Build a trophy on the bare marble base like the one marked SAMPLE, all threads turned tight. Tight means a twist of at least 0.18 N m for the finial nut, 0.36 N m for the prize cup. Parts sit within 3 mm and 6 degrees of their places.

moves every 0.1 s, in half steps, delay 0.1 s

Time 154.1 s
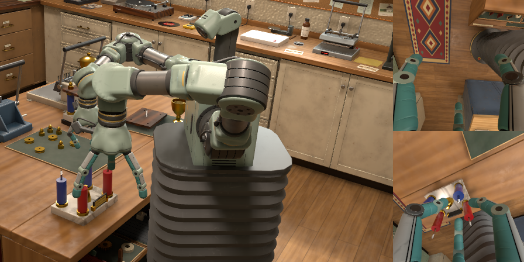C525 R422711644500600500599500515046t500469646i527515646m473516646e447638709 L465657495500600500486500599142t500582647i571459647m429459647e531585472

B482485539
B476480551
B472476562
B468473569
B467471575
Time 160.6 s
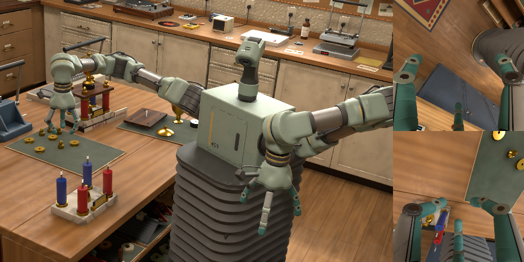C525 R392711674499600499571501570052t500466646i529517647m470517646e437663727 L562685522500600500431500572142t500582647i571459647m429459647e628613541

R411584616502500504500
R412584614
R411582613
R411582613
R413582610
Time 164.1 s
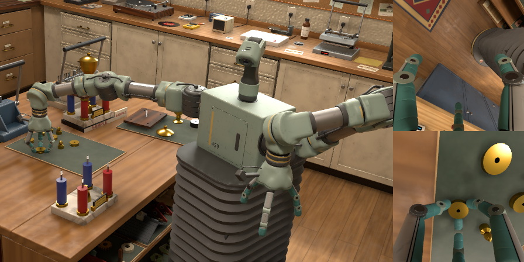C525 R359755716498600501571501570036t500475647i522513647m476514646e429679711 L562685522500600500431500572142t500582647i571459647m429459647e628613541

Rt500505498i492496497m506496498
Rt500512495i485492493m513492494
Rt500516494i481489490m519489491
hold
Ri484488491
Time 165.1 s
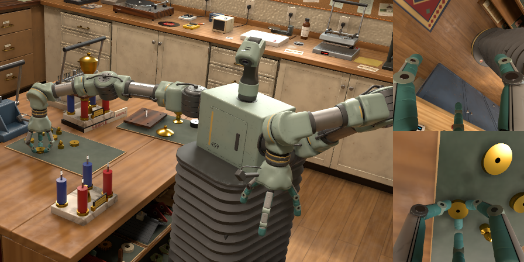C525 R359754715498600501571501570032t500476646i520512646m478513645e429679712 L561685522500600500431500572142t500582647i571459647m429459647e628613541

R552402422
R566394400m516490493
R575394386
R578398379
R577400376e509472509
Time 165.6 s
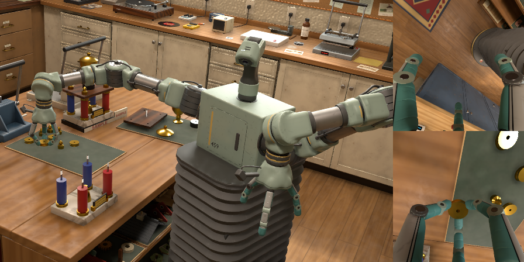C525 R369737699497600501571501570032t500476646i520512646m478513646e435670725 L562685522500600500431500572142t500582647i571459647m429459647e628613541

R579400374e497466490
R580400376e491458479
R580400376e484458467
R582402377498500499500e483454461
R584414371i484488491m516489492
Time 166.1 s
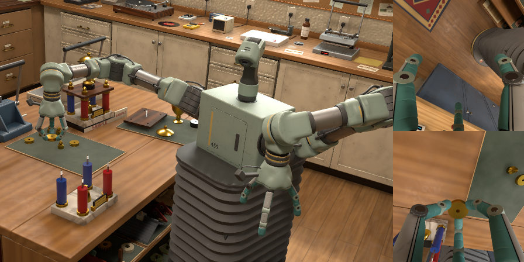C525 R384718675497600501571501570032t500476646i520512646m478513646e436664724 L561685522500600500431500572142t500582647i571459647m429459647e628614541

R587430366
R589450360
R591470356
R594486353
R594494353
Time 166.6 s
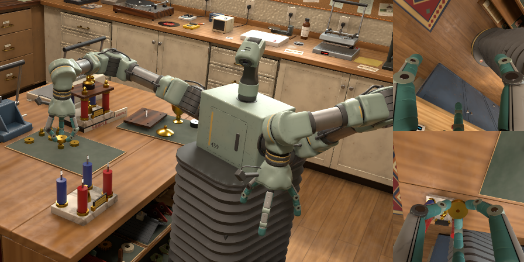C525 R400707648497600501571502570032t500476646i520511646m478513646e431656713 L562685522500600500431500572142t500582647i571459647m429459647e628614541

R595496351
R595498354
R594502356
R589506362
R576514382
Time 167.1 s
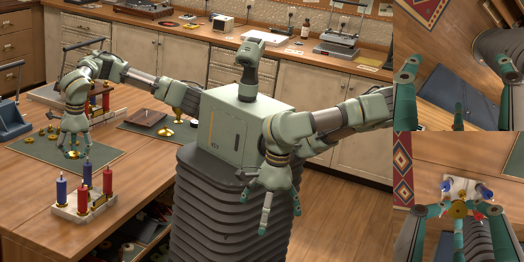C525 R417707619497600501571501570032t500476646i520511646m478513646e425651691 L562685522500600500431500572142t500582647i571459647m429459647e628614541

R560516408
R540514443t500515493i485487491m515488492
R521508471498500499500
hold
hold
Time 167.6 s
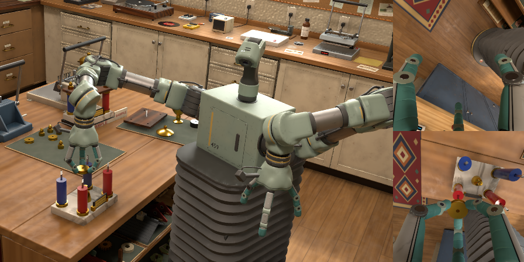C525 R427710604497600501571501570032t500476646i520511646m478512646e424652674 L562685521500600500431500572142t500582647i571459647m429459647e628614542

hold
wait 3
R499498504
R498498506
hold
hold
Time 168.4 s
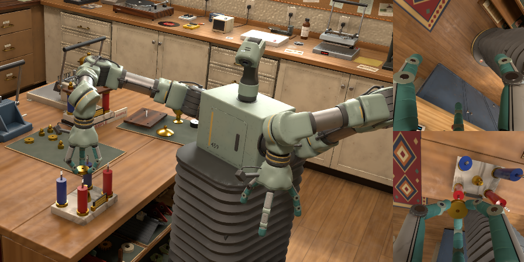C525 R426710604498600500571501570032t500476646i520511646m478512646e424652674 L562685522500600500431500572142t500582647i571459647m429459647e628614542

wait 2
R502512501i486487492m515489493
R503526502498500499500e497512500
R503536502
R502536504
R500532503498500499500
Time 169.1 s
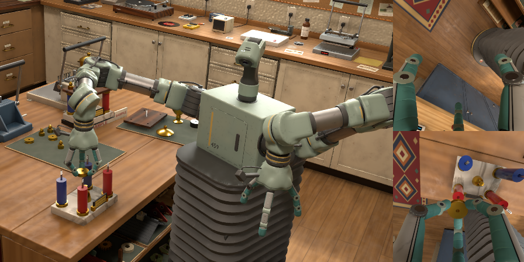C525 R426713604498600500571501570032t500475646i520510646m478512646e423653675 L562685522500600500431500572142t500582647i571459647m429459647e628614542

R500526503
R502516501
R502508501
hold
hold
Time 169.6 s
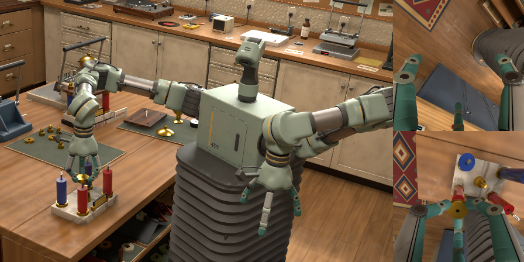C525 R426718604499600500571501570032t500475646i520510646m478512646e423656675 L562685522500600500431500572142t500582647i571459647m429459647e628614542

hold
R500514503
R500530503t500512495i489490495m511491495
R500542503t500504499i496497499m504497499
R502540501t500499500i501500500m499500500
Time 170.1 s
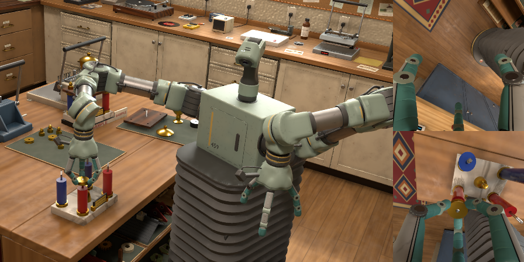C525 R426721604499600500571501570033t500475646i521510646m478512646e423657675 L562685522500600500431500572142t500582647i571459647m429459647e628614542

R502528501t500498500i502501500m498501500
Rt500497500i503501500m497502500
Rt500497500i503502500m497502500
Rt500494500i507505500m495504500
Rm496503500
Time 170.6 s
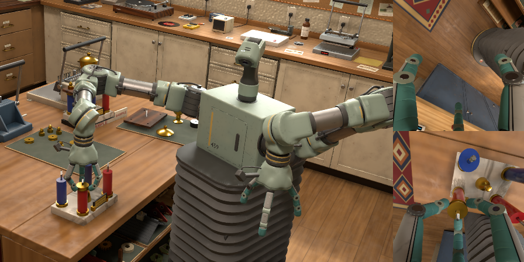C525 R426726604499600500571501570042t500470647i524513646m474514646e422660675 L562685522500600500431500572142t500582647i571459647m429459647e628614542

hold
R501494506i502502500
R497474515499498502500t500499500
R493450531499496502500
R482434563500492500500
